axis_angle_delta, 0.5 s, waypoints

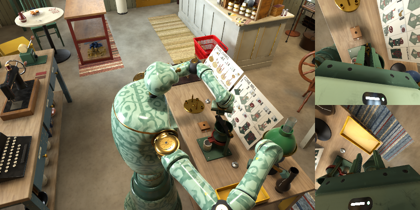R 386 -388 275, -1 0 -100, -64 -77 0, 34. L 449 38 248, 20 36 -91, 87 -49 0, 16. Base. Camera -99 -722 1174, 16 70 -69, 96 -26 -4

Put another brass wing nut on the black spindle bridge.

right position: 0.1 0.0 0.0; rotation: -0.79 -0.25 0.56 0.9
left position: 0.1 0.2 -0.4; rotation: 0.46 0.87 0.17 0.3; gripper: 0.0
base: 0.0 0.0 0.0
